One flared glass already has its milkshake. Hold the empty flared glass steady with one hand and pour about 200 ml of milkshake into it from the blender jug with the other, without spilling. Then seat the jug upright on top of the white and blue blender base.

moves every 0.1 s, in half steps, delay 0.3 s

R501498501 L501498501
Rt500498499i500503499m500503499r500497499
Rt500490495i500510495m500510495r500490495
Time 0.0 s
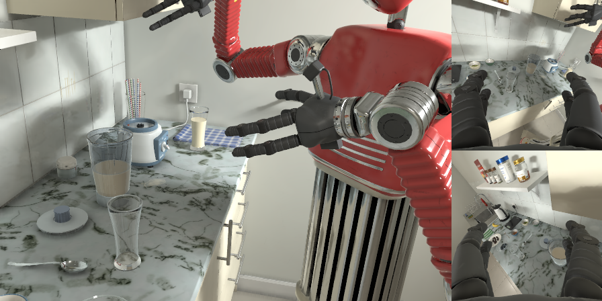C522 R459528537428538442451530582126t518426647i518574647m482574647r482426647e508572617 L517559424428528563559478577126t518574647i518426647m482426647r482574647e606609386

Rt500481488i500520489m500520489r500480489
Rt500477483i500524484m500524484r500476484
Rt500482485i500519486m500519486r500481486
Rt500491491
Rt500497497
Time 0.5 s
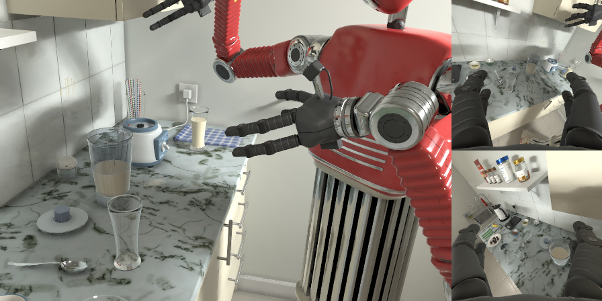C522 R459528537428538442451530582126t518412638i518588640m482588640r482412640e508572617 L517559425428528563559478578126t518574647i518426647m482426647r482574647e606609386

hold
hold
R503500503 L499502501t500496500i500504500m500504500r500496500
R508508509503498500500 L494510505499498501500t500493500i500508500m500508500r500492500
R512518519506496500500 L484526512499496501500t500490500i500510500m500510500r500490500
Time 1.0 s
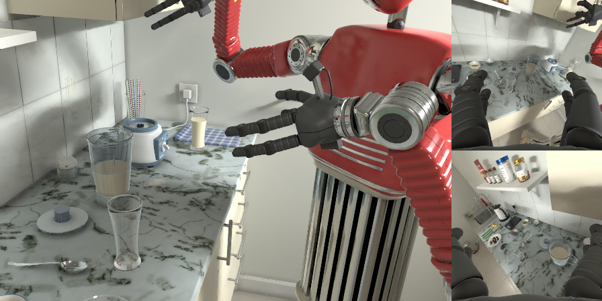C522 R459528537428538442451530582126t518399627i518601629m482601629r482399629e508572617 L517559425428528563559478578126t518574647i518426647m482426647r482574647e606609386

R514530528509492498500 L476540519498496504500t500494500i500502500m500502500r500498500
R515546535511490498500 L469556525497494506500t500490502i500515503m500515503r500485503
R513562542516488499500 L460572531497492506500t500504500i500501500m500501500r500499500
R508574541518484500500 L456578532497490506500t500502499i500502499m500502499r500498499e511546554
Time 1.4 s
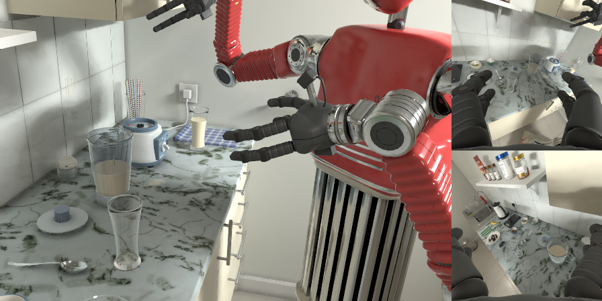C522 R461531540429540442449528581126t518399627i518601629m482601629r482399629e508576616 L514563426427528562558479579114t518565647i518435647m482435647r482565647e606611387

R495582537520482498500 L454582533494490505500t500500499i500498498m500498498r500502498e513546559
R482586527519484497500 L453582534494490505500t500495501i500506501m500506501r500494501
R472586520517484498500 L453584534497490506500t500479502i500529501m500529501r500471501
R464584511517484498500 L454584533497490506500t500499499i500499499m500499499r500501499
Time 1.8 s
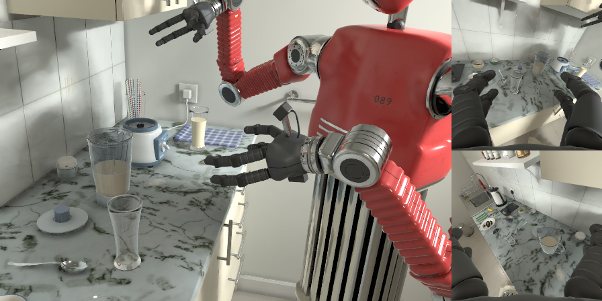C522 R463546548436547440440518578126t518399627i518601629m482601629r482399629e513591612 L505579432422527557554483582109t518564647i518439647m482439647r482561647e609620397

R456580505514486498500 L454584533494490505500i500491498m500491498r500509498
R450576499513488499500 L454582533494490505500t500510498e505528563
R444576494513488499500 L453584534495488507500
R441572491511488498500 L454582533495488507500
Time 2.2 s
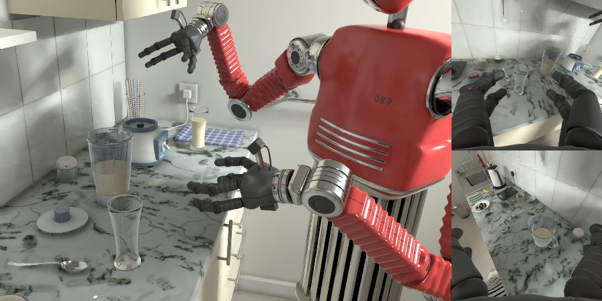C522 R456565552444556439431510572126t518399627i518601629m482601629r482399629e522603608 L495598439417525550549489586088t518554648i518451648m482451648r482549648e611628409

R438572488510488499500 L454586533496490504500
R440564484508488500500 L455582530496490504500
R437562481508490500500 L454582533494490505500
R444552483508492500500 L460572531496490504500e488508546
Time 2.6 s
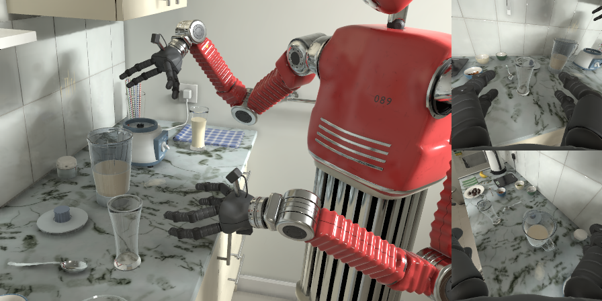C522 R444582550451562439424505565126t518399627i518601629m482601629r482399629e524606607 L484616446413523543542494590105t518561647i518440647m482440647r482560647e612633422

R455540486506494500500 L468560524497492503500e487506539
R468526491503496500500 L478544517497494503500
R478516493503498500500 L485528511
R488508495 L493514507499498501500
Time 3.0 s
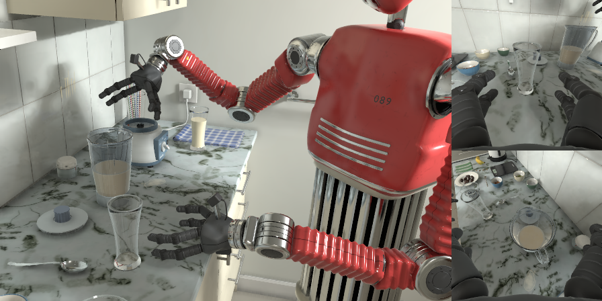C522 R431596546456566439419501559126t518399627i518601629m482601629r482399629e520604607 L474633453409522536536498593105t518561646i518439647m482439647r482561647e609635431

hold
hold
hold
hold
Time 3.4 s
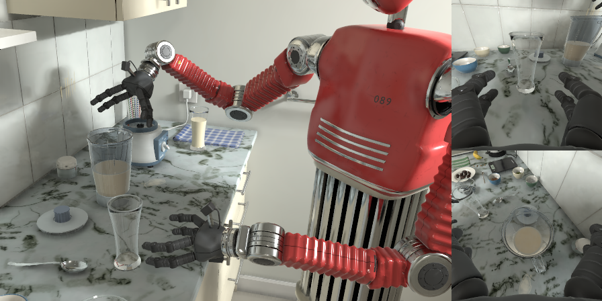C522 R427600545457567439418500558126t518399627i518601629m482601629r482399629e517603606 L471639455408521533534500594105t518561646i518439647m482439647r482561647e607635434

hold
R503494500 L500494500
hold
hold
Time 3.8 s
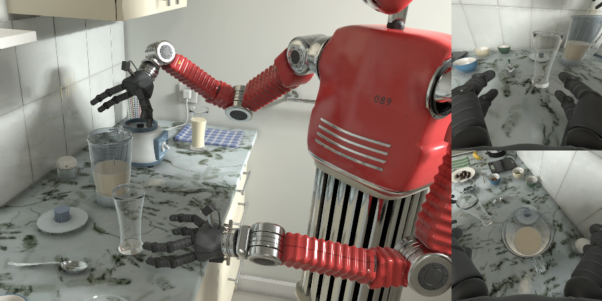C522 R427600545457567440419500558126t518399627i518601629m482601629r482399629e517603606 L471639455408521533534500594105t518561646i518439647m482439647r482561647e607635434

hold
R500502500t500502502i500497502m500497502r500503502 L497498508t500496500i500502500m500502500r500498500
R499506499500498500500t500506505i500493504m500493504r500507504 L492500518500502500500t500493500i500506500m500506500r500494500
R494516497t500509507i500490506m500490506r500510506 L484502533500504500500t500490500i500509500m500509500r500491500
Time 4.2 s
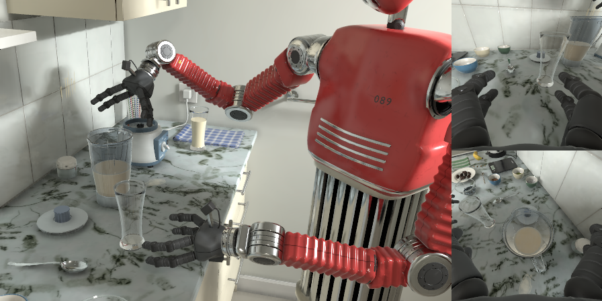C522 R427599545457567439419500558126t518399627i518601629m482601629r482399629e517603606 L471639455408521533534500594105t518561646i518439647m482439647r482561647e607635435

R492522494t500511508i500489507m500489507r500511507 L478504547500506500500t500490500i500511500m500511500r500489500
R493530493t500511508i500489507m500489507r500511507 L475504553500508500500i500505500m500505500r500495500
R492534491t500504504i500496503m500496503r500504503 L475504553501508499500t500496500i500505500m500505500r500495500
R492534491t500507504i500488506m500488506r500512506 L475504550501506499500t500503500i500508500m500508500r500492500
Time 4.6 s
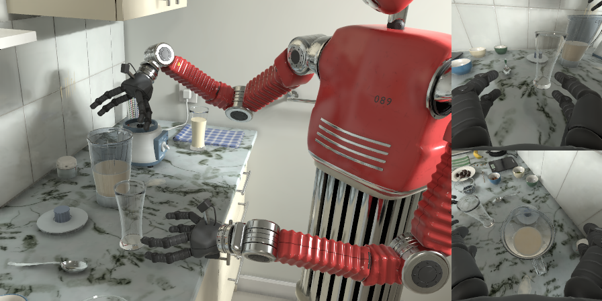C522 R426602544458567439418500557126t518406633i518593634m482593634r482407634e517603605 L468640460409521535536500593090t518552646i518446646m482446646r482554646e605635436

R493536490t500499499i500500501m500500501r500500501 L471506551500506500500t500490500i500526498m500526498r500474498e465488521
R493536490t500502502i500498502m500498502r500502502 L464502546500506500500t500502500i500501500m500501500r500499500e457484512
R492534488t500503501i500496502m500496502r500504502 L458502540500504500500t500499500e449478495
R493530490t500519508i500471509m500471509r500529509 L455502530t500499500i500491501m500491501r500509501e447474492
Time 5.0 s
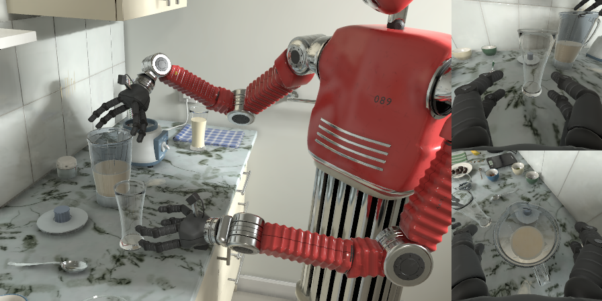C522 R425610542458567439418500557126t518415640i518582641m482582641r482418641e518606604 L462641471411521540541500591077t518549647i518455646m482455646r482545646e598633439

R495526491t500501501i500500501m500500501r500500501 L453502526t500499500i500495500m500495500r500505500e445470493
R496518496t500505503i500495502m500495502r500505502 L465500518t500501500e458476492
R499510496t500495499i500510497m500511496r500489496 L477498510i500498500m500498500r500502500e471482491
Rt500496498i500510495m500508496r500492496 L490498504e485490495
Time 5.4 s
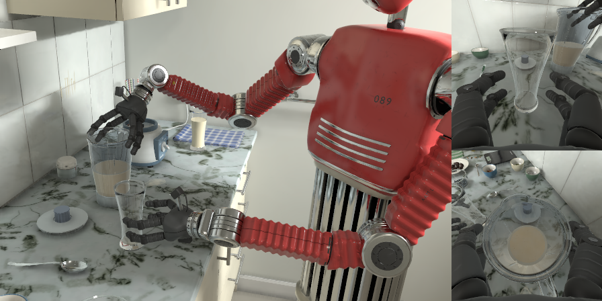C522 R423617539458567439418500557126t518425644i518570646m482569647r482431647e519608602 L453642479412521542543500590072t518544647i518456647m482456647r482544647e587628439

Rt500494497i500511494 Le496496498
Ri500506497
Rt500499500i500499500
hold
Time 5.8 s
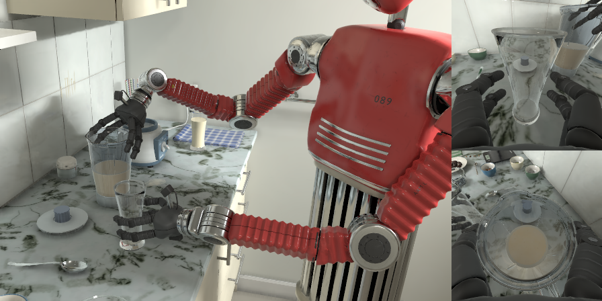C522 R422620539458567439418500557126t518419642i518582642m482579643r482421643e519609601 L448643481412521542543500590076t518546647i518454647m482454647r482546647e580624438

hold
R501498501t500508504i500496503m500497502r500503502 Lt500496500i500503500m500503500r500497500
Ri500496503m500496503r500504503 L501498501t500495500i500505500m500505500r500495500
Rt500501501i500495503m500495503r500505503 Lt500495500
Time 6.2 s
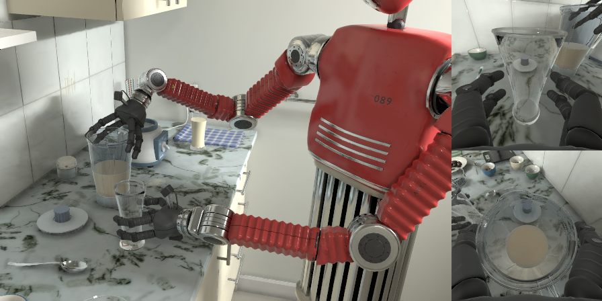C522 R422620539458567439418500557126t518417642i518583641m482582642r482418642e519609601 L448643481412521542543500590076t518546647i518454647m482454647r482546647e580624438

Ri500494503m500494503r500506503 Lt500495500i500505500m500505500r500495500
Rt500499499i500499500m500494502r500506502 Lt500495500i500505500m500505500r500495500
Rm500495502r500505502 Lt500495500i500505500m500505500r500495500
Rm500496501r500504501 Lt500495500i500505500m500505500r500495500
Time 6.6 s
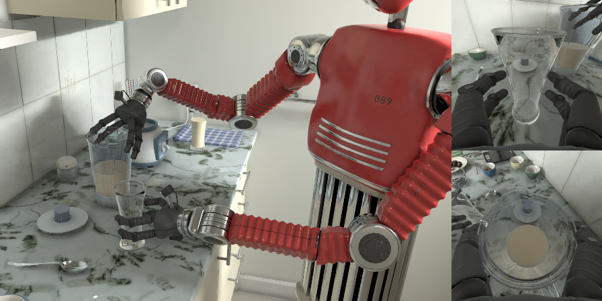C522 R423620539457567439418500557126t518420643i518580644m482578645r482422645e519609601 L448643481412521542543500590067t518541647i518458647m482458647r482542647e580624438

Rm500494500r500506500 Lt500495500i500505500m500505500r500495500
Ri500501500 Lt500499500i500505500m500505500r500495500
Rm500496500r500504500 Li500505500m500505500r500495500
Rm500495500r500505500 Li500500499m500505500r500495500
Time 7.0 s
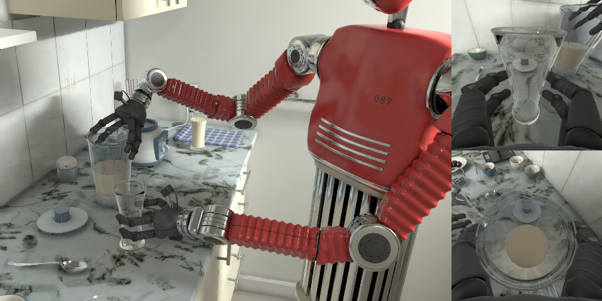C522 R422620539457567439418500557126t518419643i518579644m482571647r482429647e519609601 L448643481412521542543500590055t518535647i518464647m482464647r482536647e580624438

Rm500495500r500505500 Lm500505500r500495500
Rm500495500r500505500 Lt500493499i500510498m500509498r500490498
Rm500499500r500499500 Lt500479494i500531491m500528490r500471490
Rt500522508i500477508m500479503r500521503 Lt500467488i500546480m500544479r500456479
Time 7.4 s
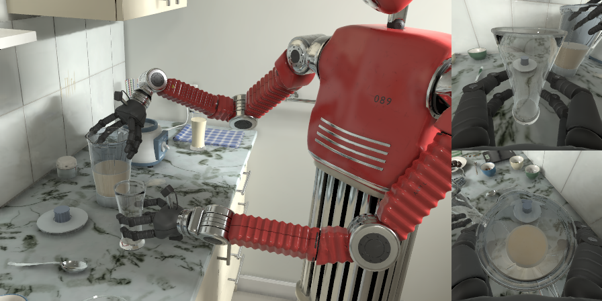C522 R422620539457567439418500557126t518420643i518580643m482565647r482435647e519609601 L448643481412521542543500590054t518536647i518465647m482469647r482532647e580624438

Rt500538509i500454509m500457500r500544500 Lt500464486i500549476m500548475r500452475
Rt500547506i500438504m500439491r500562491 Li500549476
Rm500437490r500561490
Ri500446503m500436489r500562489
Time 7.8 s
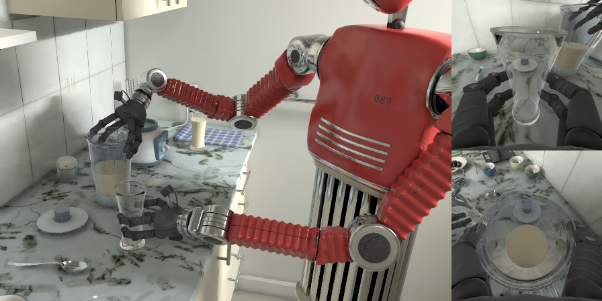C522 R422620539457567439418500557126t519425645i518575645m482562647r482438647e519609601 L448643481412521542543500590049t518532646i518468646m482470646r482529646e580624438

Rt500537504r500562489
Rm500438490
Rm500439491
hold
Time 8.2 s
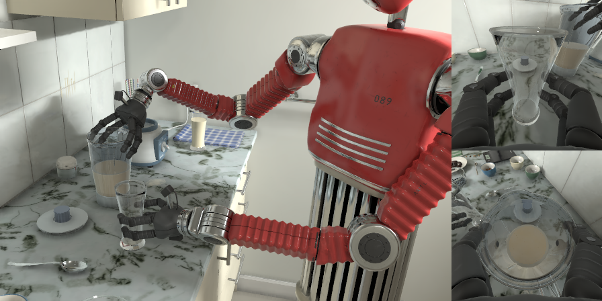C522 R423620539458567439418500557120t519433646i518568646m482562647r482440647e520609601 L448643481412521542543500590048t518532646i518468646m482471646r482529646e580624438

R500492500t500536504m500437490 L500494500
R500482500 L500492500
R504462496m500438491e492496500 L501490501
R515438489499498501500 L503488500
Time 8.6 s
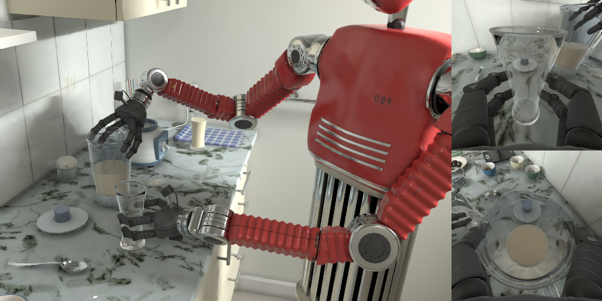C522 R423620539458567439418500557120t519433646i518569645m482562647r482440647e519609601 L448643481412521542543500590048t518532646i518468646m482471646r482529646e580624438

R534430478499494501500
R556436466501490501500 L504492502
R570450453506488500500
R578462446511488498500e493488507
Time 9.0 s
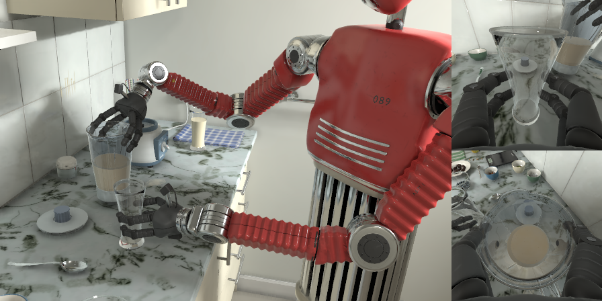C522 R424613537458567439417500556120t519433646i518569645m482562647r482440647e518608601 L448642481412521542543500590048t518532646i518468646m482471646r482529646e580625438

R572472448520488495500e477476504
R562474452527488494500
R550476457530486494500
R533480465529484496500t500535504i500448503m500437490r500562489
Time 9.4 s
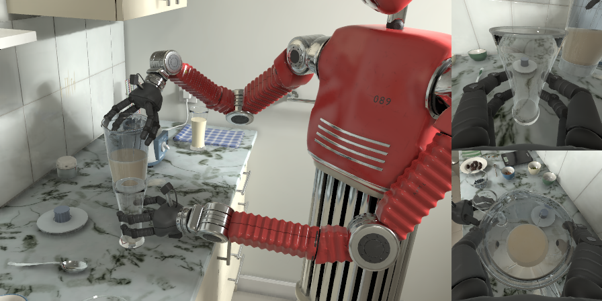C522 R439604526464571440413498549120t519433646i518569645m482562647r482440647e517606603 L448641481412521542543500590048t518532646i518468646m482471646r482529646e580624439

R516482470527482497500
R503484473527480497500
R494486476526476498500m500436489
R486486478524476500500
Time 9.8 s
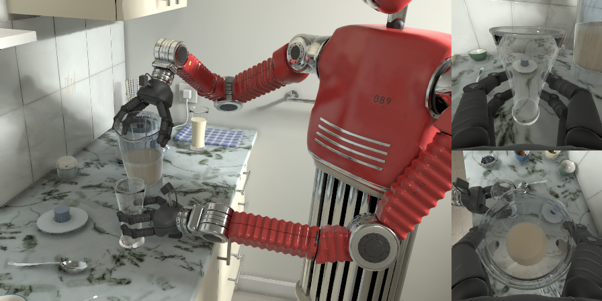C522 R448602517472584454408491538120t519433646i518568645m482562647r482440647e506595604 L448641481412521542543500590048t518532646i518468646m482471646r482529646e580624438

R481488479524476503500
R478488479522474504500e458478457
R478490479522474504500e459470461
R481490479524476505500t500534504i500450503m500435488e462466464
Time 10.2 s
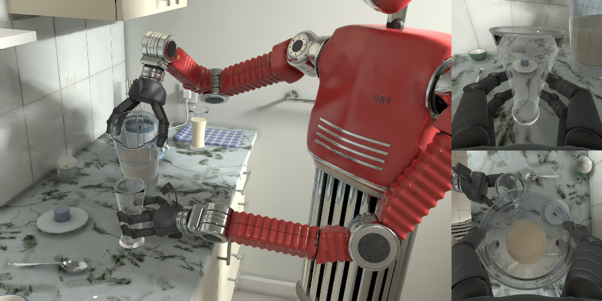C522 R446601512480592466403487520120t518432646i518568645m482562647r482440647e494587596 L448641481412521542543500590048t518532646i518468646m482471646r482529646e580624439

R485490481522476507500e468468467
R488488481519478507500e473470470
R491488484517482507500e479474476
R494490487517486507500e481478476
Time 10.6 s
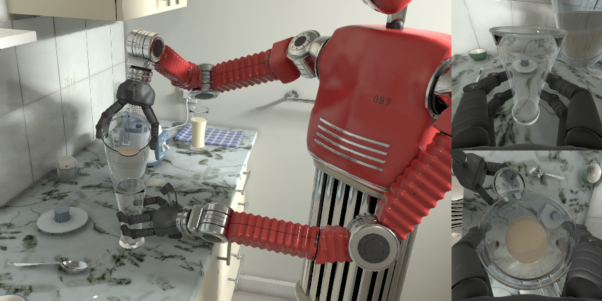C522 R441602508483596477402482498119t518432646i518568645m482562647r482440647e486581587 L448642481412521542543500590048t518532646i518468646m482471646r482529646e580624439

R496490487517488507500e484484477
R496490487515488508500e486486478
R498490489514488506500e488488481
R499492493511490506500e492494485
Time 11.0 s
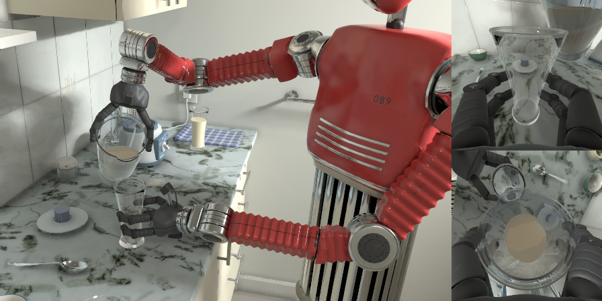C522 R438602504482597486404479483119t518432646i518567645m482561647r482440647e481576582 L448641481412521542543500590048t518532646i518468646m482471646r482529646e580624439

R502490496510494505500e496498493
hold
Rt500533504i500451504m500434488
hold
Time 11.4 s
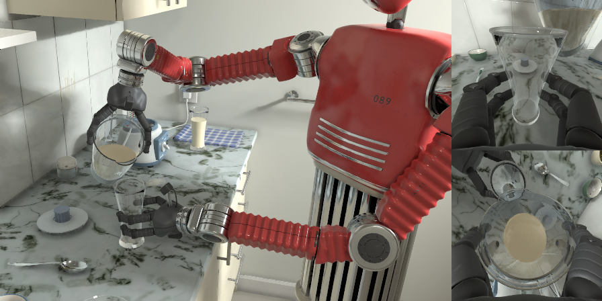C522 R437602502479597490406478474119t518432646i518567645m482561647r482440647e479574578 L448641481412521542543500590048t518532646i518468646m482471646r482529646e580624438

hold
Rm500435489r500561491
hold
Rr500562490
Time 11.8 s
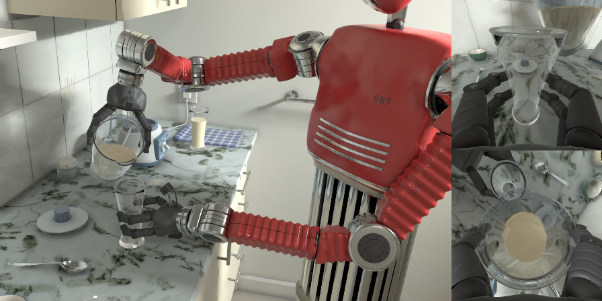C522 R437602502479597491406478474119t518432646i518567645m482561647r482440647e479574577 L448641481412521542543500590048t518532646i518468646m482471646r482529646e580624438

Rr500564489
hold
hold
R507490502t500532505i500452504r500563490 L506494500
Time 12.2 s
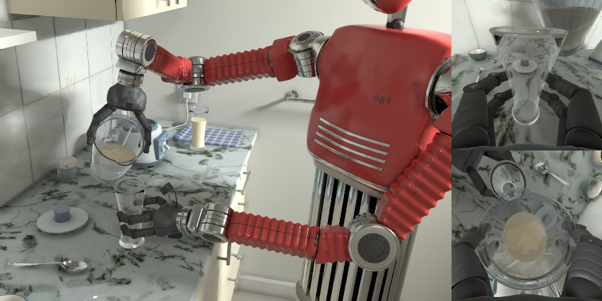C522 R437602502479597491406478474119t518432646i518567645m482561647r482439647e479574577 L448641481412521542543500590048t518532646i518468646m482471646r482529646e580624438

hold
L506494500
L504494502
Rr500564489
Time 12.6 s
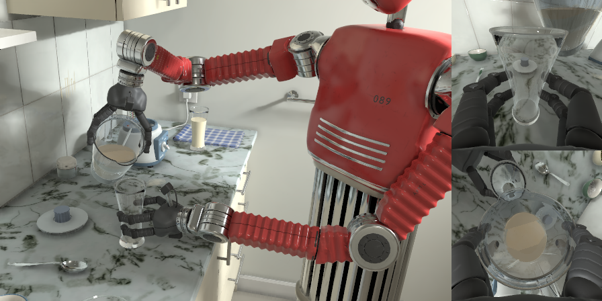C522 R437602502479597491406478474119t518432646i518567645m482561647r482439647e479574577 L448641481412521542543500590048t518532646i518468646m482471646r482529646e580624439

R504490502504500504500
R504490499508500506500
R506490497512500508500e493488493
R507488493514500506500e491482490
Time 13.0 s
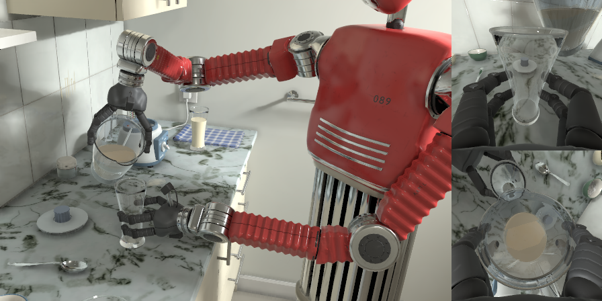C522 R437602502479597491406478474120t518432646i518567645m482561647r482439647e479574578 L448641481412521542543500590048t518532646i518468646m482471646r482529646e581625439

R509488495514500506500e492484491
R509490495514500506500e492484491
R507490496512500508500t501532505m500434488e493488490
R506490495512500508500e492488485
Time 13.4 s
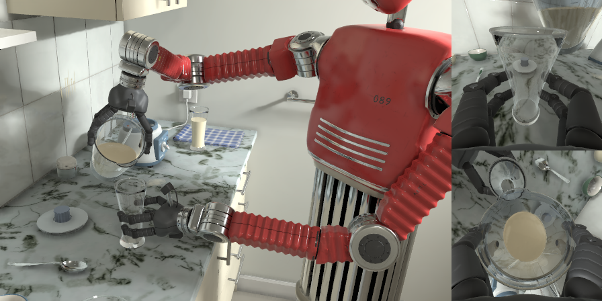C522 R438602501476597497407476472120t518432646i518567645m482561647r482439647e478572576 L448641481412521542543500590048t518532646i518468646m482471646r482529646e581625439

R507490496514500506500e492488485
R507490496514500506500e492486488
R507490496512500508500e493486490
R507490496512500508500e493486490
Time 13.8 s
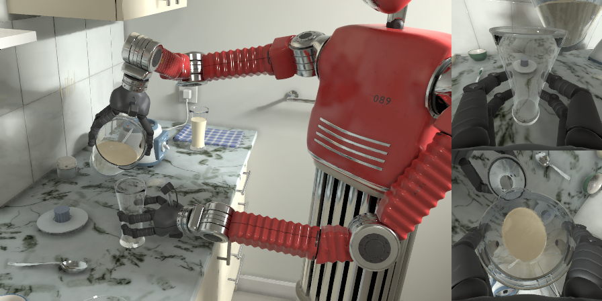C522 R438602500473596503408475471120t518432646i518567645m482561647r482439647e477569574 L448641481412521542543500590048t518532646i518468646m482471646r482529646e581624439

R507490496511500506500e494488487
R506490495512500505500e493484490
R506490495512500505500e493482490
R507490496511500506500e495488491
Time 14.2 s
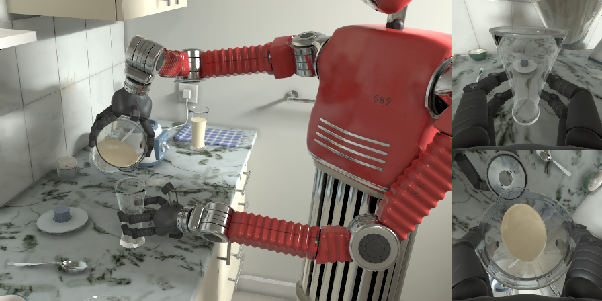C522 R439602499469595509409473469120t518432646i518567646m482561647r482439647e475566572 L448641481412521542543500590048t518532646i518468646m482471646r482529646e581625439

R507488496510500505500e496492493
R506486497510500505500e495484491
R506486497511500506500e495484491
Re496488493
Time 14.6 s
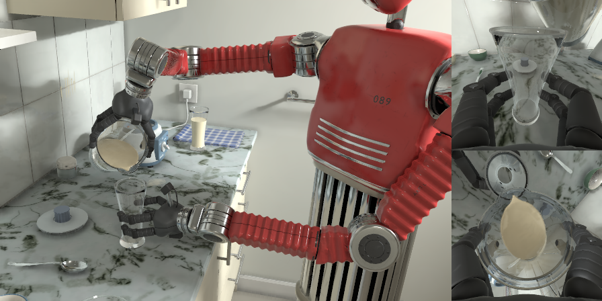C522 R439602499467593514409473467120t518432646i518567646m482561647r482439647e474563570 L448641481412521542543500590048t518532646i518468646m482471646r482529646e581625439

hold
hold
hold
hold
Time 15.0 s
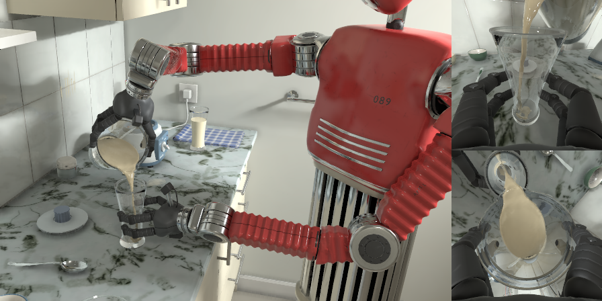C522 R439601498466592517410472466120t518432646i518567646m482561647r482439647e473561568 L448641481412521542543500590048t518532646i518468646m482471646r482529646e581625439

hold
hold
hold
Li500549477m500548474
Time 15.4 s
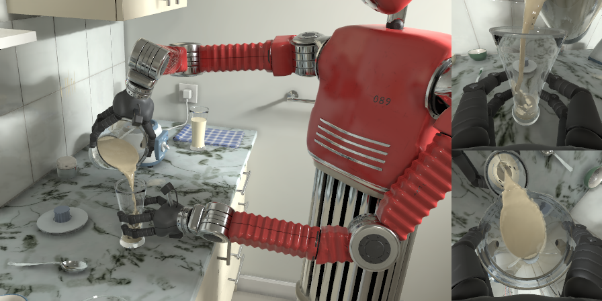C522 R439601498466592517410473467120t518432646i518567646m482561647r482439647e473561568 L448641481412521542543500590048t518532646i518468646m482471646r482529646e581625439

hold
Rt500531505i500453504m500433488r500565489
hold
R504490499506500503500
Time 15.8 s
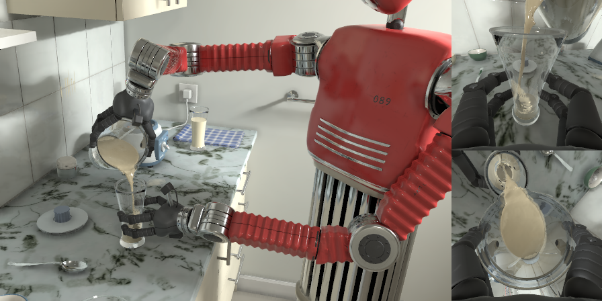C522 R439601498466592517410473467120t518432646i518567646m482561647r482439647e473561568 L448641481412521542543500590048t518532646i518468646m482471646r482529646e581625439

R504488499507500505500
R506488497508500506500e496488490
R507488496510500505500e496484493
R507486496510500505500e495480488
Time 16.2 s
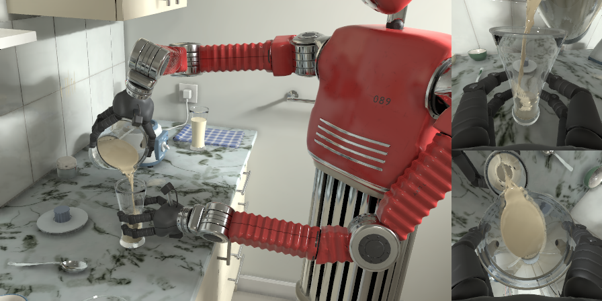C522 R439601498466592517410473466120t518432646i518567646m482561648r482439648e473561568 L448641481412521542543500590048t518532646i518468646m482471646r482529646e581625439

R506486497510500505500e496484493
R506488497510500505500e496486490
R506488497510500505500e496484490
R506486497508500506500e496480490
